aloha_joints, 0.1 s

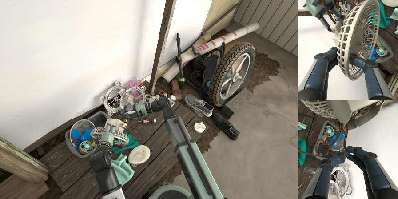R joints 24 90 112 65 -76 -66, 676 -212 424, 57 71 -41, 49 11 87, 0, tips 0 -6 145, 12 4 146, -12 4 147. L joints -17 107 39 20 -62 -44, 609 -84 508, 58 -50 -65, -25 64 -72, 0, tips 0 -1 141, 12 -14 148, -12 -13 145. Torso joints 19. Camera 250 83 1340, 36 -43 -82, -68 -72 8
[-0.305, 1.874, 0.039, 0.353, -1.075, -0.775, 0.00, 0.000, -0.001, 0.141, 0.012, -0.014, 0.148, -0.012, -0.013, 0.145, 0.417, 1.564, 0.112, 1.137, -1.334, -1.149, 0.00, 0.000, -0.006, 0.145, 0.012, 0.004, 0.146, -0.012, 0.004, 0.147, 0.019]

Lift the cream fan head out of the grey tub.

[-0.302, 1.877, 0.038, 0.358, -1.076, -0.777, 0.00, 0.000, -0.021, 0.128, 0.012, 0.009, 0.136, -0.012, 0.016, 0.125, 0.407, 1.602, 0.077, 1.022, -1.208, -1.162, 0.00, 0.000, 0.029, 0.120, 0.012, -0.024, 0.129, -0.012, -0.026, 0.128, 0.020]
